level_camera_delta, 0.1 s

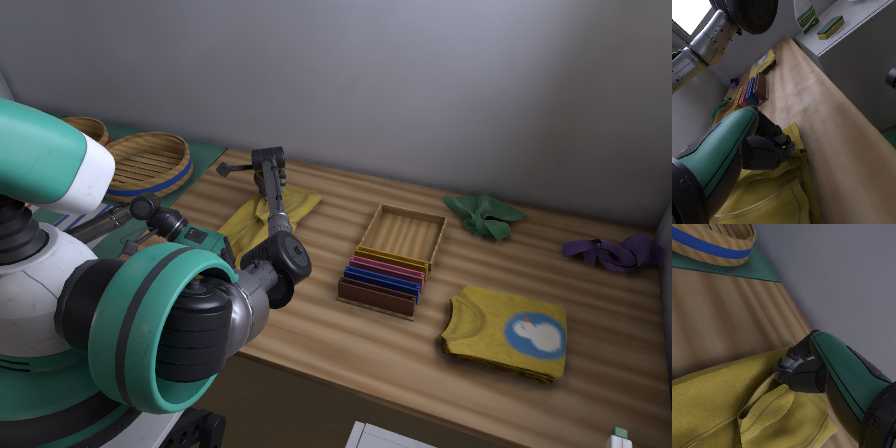R -210 810 1073, -2 100 8, -20 -8 98, 0, tips 15 44 125, 22 52 126, 6 52 126, -13 47 122, -28 49 110. L -276 809 769, 20 98 -7, -93 21 28, 0, tips 16 -43 125, 23 -53 126, 4 -49 125, -13 -47 121, -28 -49 110. Base. Camera 1680, -2 65 76, 100 3 0

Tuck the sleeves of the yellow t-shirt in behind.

R500499501503500501500t504536481i497480490m499488493r500500500l500500500 L500500500501500502500t504464480i495523489m501509495r500500500l500500500 B500500500
